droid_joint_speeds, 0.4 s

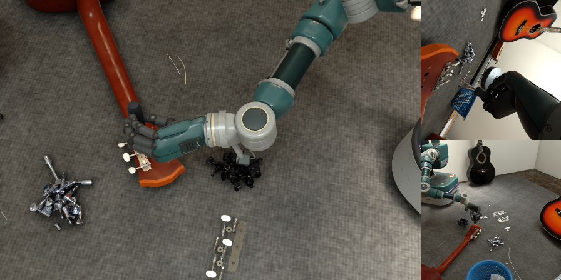R joints 24 55 -42 88 156 57 -165, 599 -494 175, 24 -93 -26, 97 26 -3, 18, tips 15 28 124, 22 62 125, 3 61 125, -12 60 122, -27 57 108. Torso joints 8. Camera 823 -87 1004, -34 -33 -88, -80 60 8

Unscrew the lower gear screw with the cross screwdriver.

[0.04, -0.05, 0.00, -0.03, 0.05, 0.07, -0.07, 0.97, -0.005, -0.002, 0.000, 0.000, 0.000, 0.000, 0.000, 0.000, 0.000, 0.000, 0.000, 0.000, 0.000, 0.000, 0.000, 0.000]
